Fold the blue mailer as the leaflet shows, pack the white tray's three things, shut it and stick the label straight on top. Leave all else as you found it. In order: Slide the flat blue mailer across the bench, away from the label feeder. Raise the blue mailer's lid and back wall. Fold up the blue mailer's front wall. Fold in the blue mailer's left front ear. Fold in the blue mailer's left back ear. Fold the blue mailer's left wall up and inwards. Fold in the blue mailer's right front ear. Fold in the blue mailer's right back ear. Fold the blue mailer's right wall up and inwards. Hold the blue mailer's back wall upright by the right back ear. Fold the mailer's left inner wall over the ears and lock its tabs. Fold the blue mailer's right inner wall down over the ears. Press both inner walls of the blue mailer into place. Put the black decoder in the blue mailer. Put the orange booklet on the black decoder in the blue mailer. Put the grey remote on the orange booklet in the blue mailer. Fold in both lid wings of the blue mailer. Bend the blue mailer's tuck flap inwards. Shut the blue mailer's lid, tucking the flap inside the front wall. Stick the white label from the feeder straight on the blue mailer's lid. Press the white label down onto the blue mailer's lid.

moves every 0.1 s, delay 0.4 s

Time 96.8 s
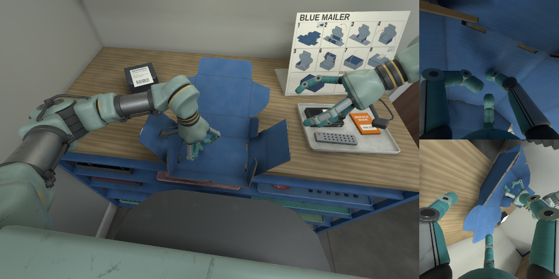C556 R565593338434575505425434505117t500431647i557533647m444532647e632556271 L490638335517598498435513575010t500499646i516490608m483490608e412585319 E507555

R467503520493494484500t500504500i496498500m504497500
R467505519492494484500t500504500i496498500m504497500
R469507517492494484500t500504500i496498500m505498500
R471508515493494485500t500504500i496497500m505498500
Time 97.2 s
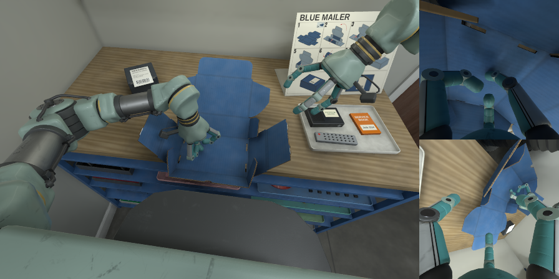C556 R558592347450586493414450505106t500436647i552530647m449530647e618547290 L490638335518598498435513575010t500499646i516490608m483490608e412585319 E507555

R472512513495496488500t500504500i496497500m505498500 Lt500515507
R474517510497497492500t500504500i496497500m504497500
R479524504t500504500i496498500m504497500
R484529498499499498500t500504500i495498500m504497500
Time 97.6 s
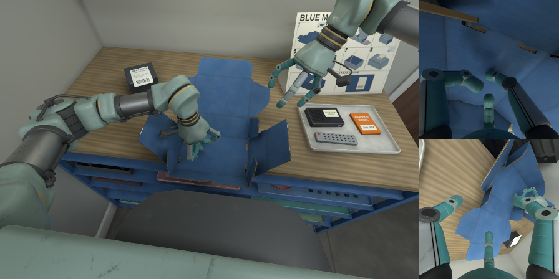C556 R549594352465592482406465502096t500441647i548528647m454527647e603542303 L490638335518598498435514575010t500499646i516490608m483490608e412585319 E507555

R489530495t500504500i496498500m504498500
R492528494t500504500i496498500m504498500
R494526493t500504500i496497500m504498500
R494524493t500505500i496497500m504498500
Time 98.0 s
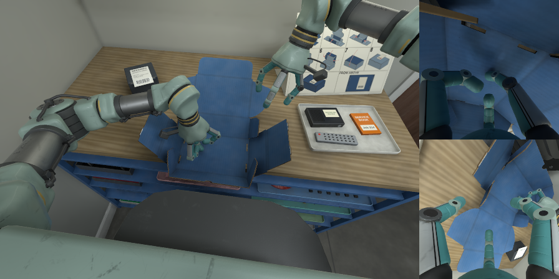C556 R542600355474594478404474501085t500446647i543525647m459524647e594543308 L491638335518598498435514575011t500499646i516490608m483490608e412585319 E507555

R494524493t500505500i496497500m504498500
R494523493t500505500i496498500m504498500
R495524493t500505500i495498500m504498500
R495523493t500505500i495498500m504497500
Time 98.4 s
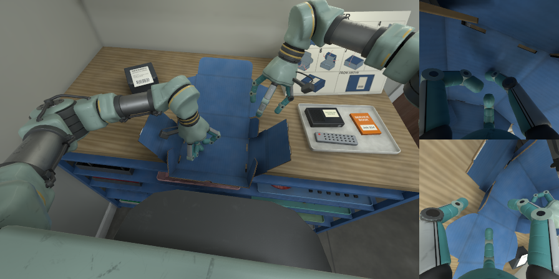C556 R539609353475594477403474500075t500451647i539522647m463521647e594549309 L490638335518598498435514575010t500499646i516490608m483490608e412585319 E507555

R495521494t500505500i495498500m504497500
R496518495t500506500i496497500m504497500
R496514496t500506500i496497500m505498500
R497511496t500506500i496497500m505498500
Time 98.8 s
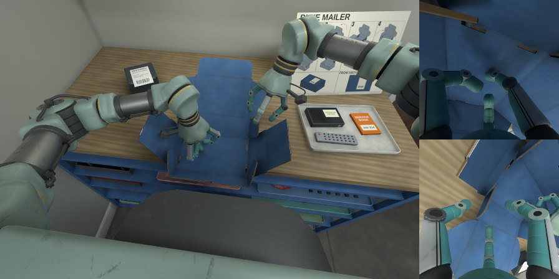C556 R538616352475594477403474500066t500456647i535520647m467519647e594553308 L490638335518598498435514575010t500499646i516490608m483490608e412585319 E507555

Rt500506500i495497500m505498500
R499503498t500506500i495498500m504497500 Lt500516508
R501501499t500506500i495498500m504497500
Rt500506500i495497500m504497500
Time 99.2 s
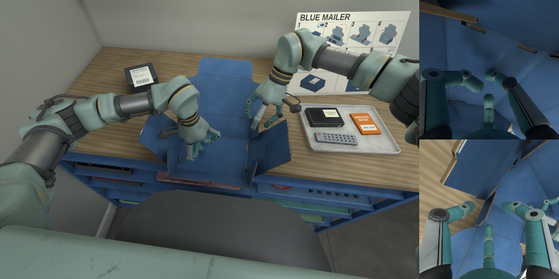C556 R536622350475594477403474500052t500464647i529517647m472516647e594557308 L490638335518598498435514575010t500499646i516490608m483490608e412585319 E507555

Rt500506500i496497500m504498500 Lt500516507
Rt500506500i496497500m505498500
R501500500t500506500i495497500m505498500
Rt500506500i495497500m504497500
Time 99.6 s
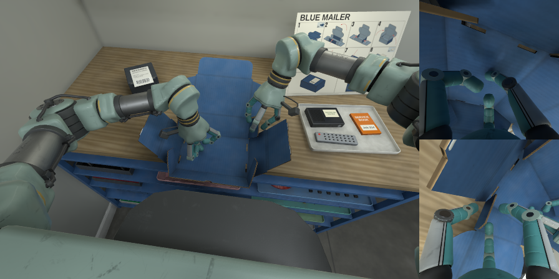C556 R536624350475594477403474500039t500471647i523514647m477513647e594558308 L490638335518598498435514575011t500499646i516490608m483490608e412585319 E507555

Rt500506500i495497500m504497500 Lt500517507
R501499499t500506500i495497500m504497500
Rt500506500i495497500m505498500
R501499499t500506500i495497500m505497500
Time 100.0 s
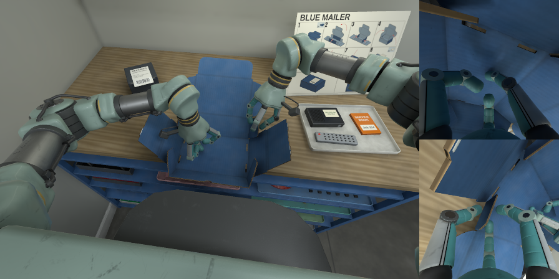C556 R536624350475594477403474500028t500477647i519511647m481511647e594558308 L490638335518598498435514575011t500499646i516490608m483490608e412585319 E507555

Rt500506500i495497500m505497500
Rt500506500i495497500m505497500
Ri495497500m505497500
Rt500500499i499499499m506497499
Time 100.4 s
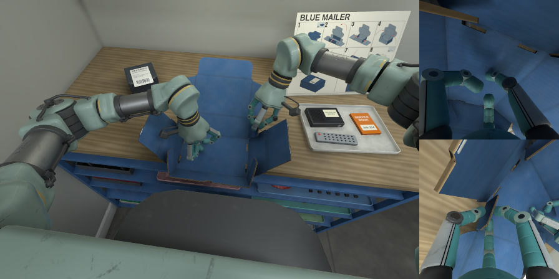C556 R537624350475594477403474500015t500485647i514508647m486508647e594558308 L490638335518598498435514575010t500499646i516490608m483490608e412585319 E507555

Rt500502499i497498499m504497499
Rt500507497i494496496m505496496
Rt500511495i490494494m507494494
R499499498500501499500t500513494i488492493m510493493
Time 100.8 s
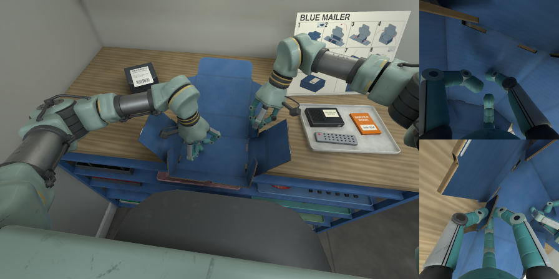C556 R537624350475594477403474500005t500490648i509506648m491506648e594558308 L490638335518598498435514575010t500499646i516490608m483490608e412585319 E507555

R495498495502503493500i490492493m509492493
R490496491504506487500t500511495i491492494
R486496488505509482500
R485497486506512481500
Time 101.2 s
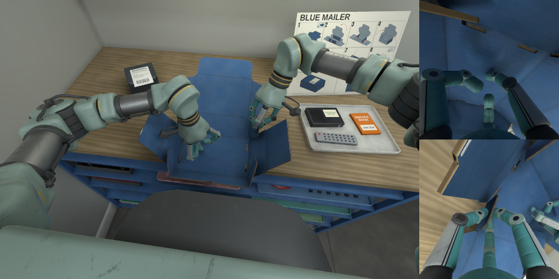C556 R537624350475594477403474500002t500491647i507505646m493505647e594558308 L490638335518598498435514575010t500499646i516490608m483490608e412585319 E507555

R485498486506514481500
R485500486505516482500
R485501487504518483500
R485503487504519485500t500511494i492491494m508491495
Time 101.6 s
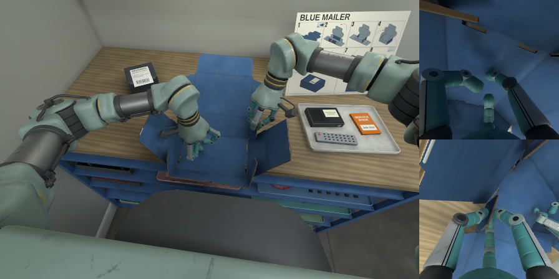C556 R535624348484597481401484504001t500491647i506505646m493505646e593556309 L490638335518598497435514575010t500500646i516490608m483490608e412585319 E507555

R486504488504521488500
R487505489505522491500
R488506488506522495500 Lt500517507
R490507486509519498500
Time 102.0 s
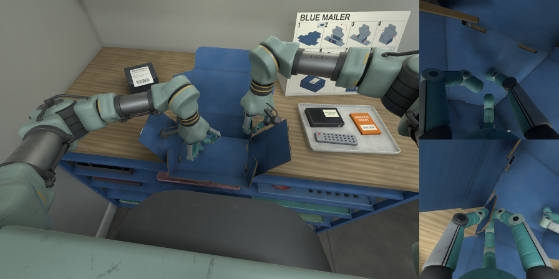C556 R531624344502599488403505523001t500491647i506505646m494505646e586552312 L491638335518598498435514575010t500499646i516490608m483490608e412585319 E507555

R493510483512515502500m506492495
R495510482513509505500
R497508486510505505500
hold
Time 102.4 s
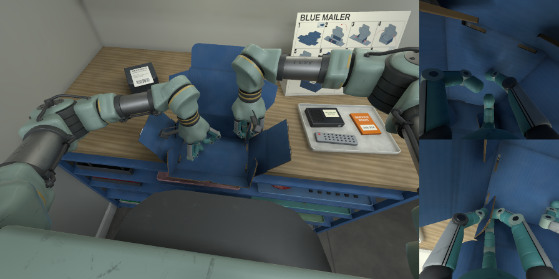C556 R527626341510599493411512544000t500490647i506504646m494505646e583553313 L491638335518598497435514575010t500499646i516490608m483490608e412585319 E507555

R499502495503501502500 Lt500516507
Rt500512494i493491495m505491496
hold
hold
